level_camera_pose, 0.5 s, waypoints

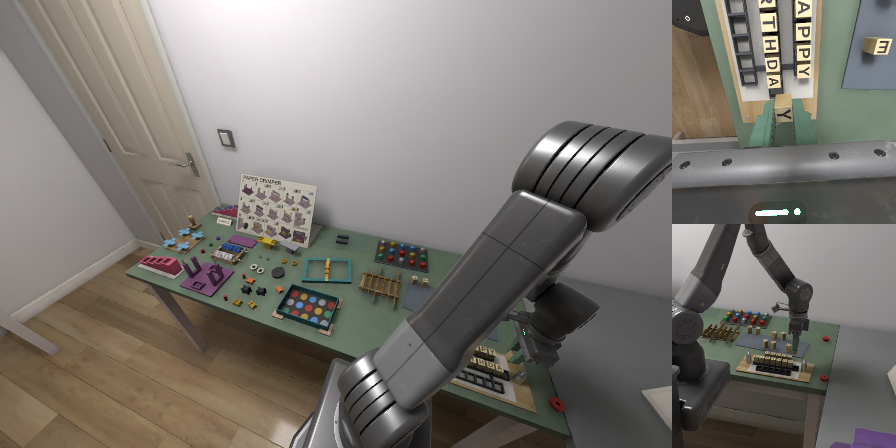R 478 643 269, 0 100 1, 30 0 95, 17. Base. Camera 751, 0 60 80, 100 0 0
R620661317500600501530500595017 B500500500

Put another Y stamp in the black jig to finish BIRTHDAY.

R621667313500600500533500594000
